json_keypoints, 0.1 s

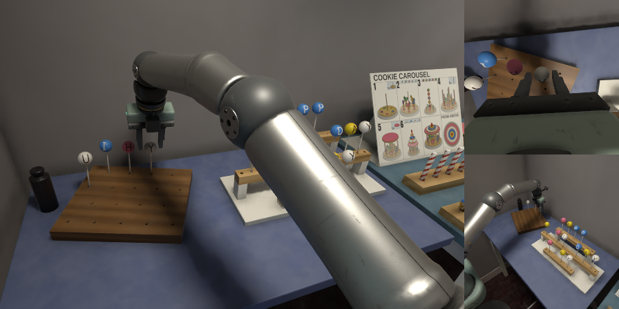R 773 186 129, 24 5 -97, -1 -100 -5, 42. Base. Camera 45 266 543, 78 -35 -52, -37 -93 6
{"arm": {"points": [744.4, 179.9, 245.6, 773.0, 216.7, 130.7, 772.4, 154.5, 127.6]}, "base": [0.0, 0.0, 0.000]}

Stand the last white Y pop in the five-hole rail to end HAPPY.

{"arm": {"points": [747.4, 179.9, 232.7, 776.0, 216.2, 117.7, 775.4, 155.0, 114.6]}}
